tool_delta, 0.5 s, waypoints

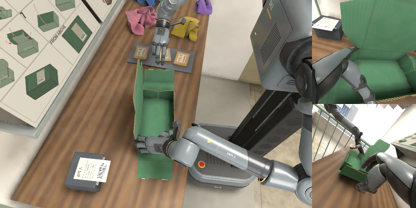R 40 659 704, -3 94 -35, -22 -35 -91, 52, tips 17 12 124, 27 81 124, 6 81 124, -13 40 67. L 17 758 370, 10 68 72, 96 -26 11, 96, tips 17 37 106, 32 -130 107, 6 -131 107, -20 -130 104. Base. Camera 808, 2 83 56, 100 -2 0

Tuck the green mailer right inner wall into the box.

R498497503498503494501t500500500i500500500m500501500r500500500 L495499505502500502500t491496502i500501501m500500500r500500500 B500500500
